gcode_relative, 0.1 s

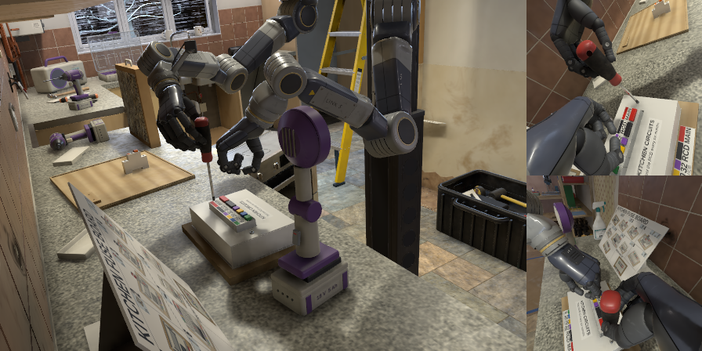R 569 129 1138, -44 36 -82, 64 77 0, 25, tips 16 28 124, 21 68 125, 4 67 125, -13 63 122, -28 65 109. L 532 233 1066, 0 0 -100, -75 66 0, 0, tips 18 -37 106, 19 -57 108, 6 -43 74, -10 -40 66, -21 -39 59. Base. Camera 868 1016 1402, -41 -83 -37, -87 48 -10

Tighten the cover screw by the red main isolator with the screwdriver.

T1 G91 G1 X0.0 Y0.0 Z0.0 A-0.1 B-0.2 C-3.9 S10.5
